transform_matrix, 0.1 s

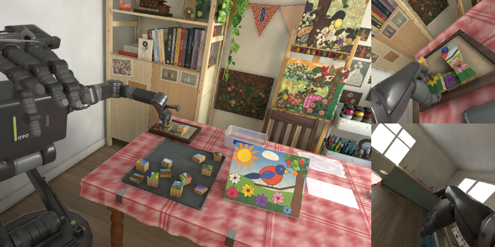R 749 -243 551, 63 8 -77, 76 15 63, 96, tips 15 -12 123, 21 106 124, 4 106 125, -13 107 122, -28 104 102. L 224 682 47, -1 0 -100, 33 -94 0, 26, tips 15 -19 124, 15 -75 125, 7 -45 65, -10 -42 58, -22 -41 53. Base. Camera 1067 -408 702, -50 77 -41, 80 58 12
right matrix: -0.167 0.758 0.631 0.749 0.985 0.153 0.077 -0.243 -0.038 0.635 -0.772 0.551; gripper: 0.096; thumb: 0.015 -0.012 0.123; index: 0.021 0.106 0.124; middle: 0.004 0.106 0.125; ring: -0.013 0.107 0.122; little: -0.028 0.104 0.102
left matrix: 0.943 0.331 -0.013 0.224 0.331 -0.944 -0.002 0.682 -0.013 -0.002 -1.000 0.047; gripper: 0.026; thumb: 0.015 -0.019 0.124; index: 0.015 -0.075 0.125; middle: 0.007 -0.045 0.065; ring: -0.010 -0.042 0.058; little: -0.022 -0.041 0.053
base: 0.000 0.000 0.000

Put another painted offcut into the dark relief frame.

right matrix: -0.167 0.757 0.631 0.749 0.985 0.154 0.076 -0.243 -0.039 0.635 -0.772 0.551
left matrix: 0.943 0.331 -0.013 0.225 0.331 -0.944 -0.001 0.681 -0.013 -0.003 -1.000 0.044; gripper: 0.011; thumb: 0.016 -0.025 0.123; index: 0.016 -0.068 0.124; middle: 0.007 -0.044 0.065; ring: -0.011 -0.042 0.058; little: -0.021 -0.041 0.053
